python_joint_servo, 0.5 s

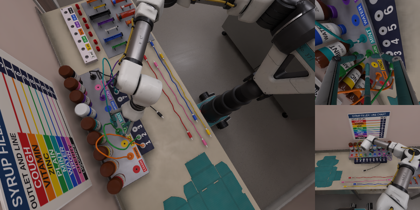R joints 92 43 -96 91 -112 61 107, 696 -139 108, 52 8 -85, -55 79 -26, 29, tips 0 -21 200, 18 10 199, -18 10 200. Torso joints 391. Base. Camera 624 -16 784, -18 -20 -96, -88 48 7
arm.servo_j([1.604, 0.746, -1.683, 1.591, -1.961, 1.062, 1.862])
arm.gripper.move(0.029)
arm.move_thumb(0.000, -0.021, 0.200)
arm.move_index(0.018, 0.010, 0.199)
arm.move_middle(-0.018, 0.010, 0.200)
torso.move(0.391)
base.move(0.000, 0.000, 0.000)

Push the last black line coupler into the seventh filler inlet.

arm.servo_j([1.695, 0.924, -1.652, 1.826, -1.802, 1.142, 1.571])
arm.gripper.move(0.032)
arm.move_thumb(0.000, -0.023, 0.200)
arm.move_index(0.020, 0.011, 0.199)
arm.move_middle(-0.020, 0.011, 0.200)
